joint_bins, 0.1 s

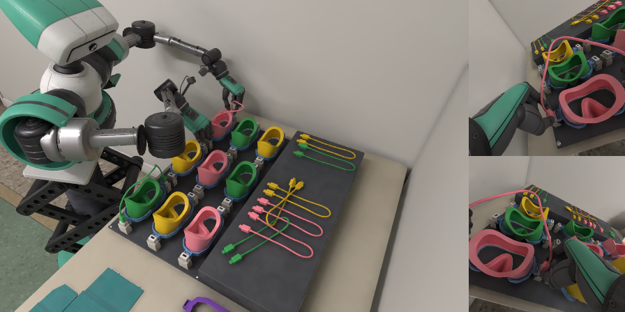R joints 102 2 -101 107 54 -105 146, 430 93 -2, 18 15 -97, 79 -61 6, 1, tips 15 36 124, 17 60 126, 7 45 63, -10 43 56, -22 41 51. L joints 78 76 -73 111 85 -47 11, 526 249 7, -4 -16 -99, -90 43 -3, 4, tips 14 -32 124, 16 -56 126, 7 -45 63, -10 -43 56, -22 -42 51. Torso joints 178. Base. Camera 525 -823 740, 1 74 -67, 100 -1 0

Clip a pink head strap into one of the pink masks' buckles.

128 128 128 128 128 128 128 0 128 128 128 128 128 128 128 128 128 128 128 128 128 128 128 128 128 128 128 128 128 128 0 128 128 128 128 128 128 128 128 128 128 128 128 128 128 128 128 128 128 128
